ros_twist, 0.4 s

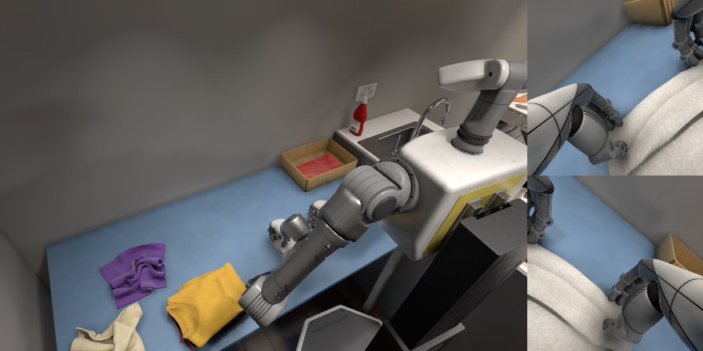R 424 60 27, -4 -1 -100, 98 19 -4, 29, tips 15 27 133, 25 71 135, 6 73 135, -11 71 131. L 395 247 28, -4 -1 -100, -100 -7 4, 25, tips 15 -30 134, 25 -69 136, 6 -72 135, -11 -70 132. Base. Camera -290 688 1081, 68 -33 -66, -40 -92 5

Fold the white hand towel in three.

right_twist: {linear: {x: -0.014, y: -0.001, z: 0.000}, angular: {x: 0.00, y: 0.00, z: 0.00}}
right_gripper: {position: 0.053}
right_thumb: {thumb_x: -0.003, thumb_y: -0.020, thumb_z: -0.001}
right_index: {index_x: 0.000, index_y: 0.020, index_z: -0.001}
right_middle: {middle_x: -0.001, middle_y: 0.026, middle_z: -0.002}
right_ring: {ring_x: 0.000, ring_y: 0.017, ring_z: 0.000}
left_twist: {linear: {x: -0.016, y: 0.000, z: 0.000}, angular: {x: 0.00, y: 0.00, z: 0.00}}
left_gripper: {position: 0.039}
left_thumb: {thumb_x: -0.002, thumb_y: 0.012, thumb_z: -0.002}
left_index: {index_x: 0.000, index_y: -0.013, index_z: 0.000}
left_middle: {middle_x: 0.000, middle_y: -0.018, middle_z: -0.001}
left_ring: {ring_x: 0.000, ring_y: -0.017, ring_z: 0.000}
cmd_vel: {linear: {x: 0.000, y: 0.000}, angular: {z: 0.000}}
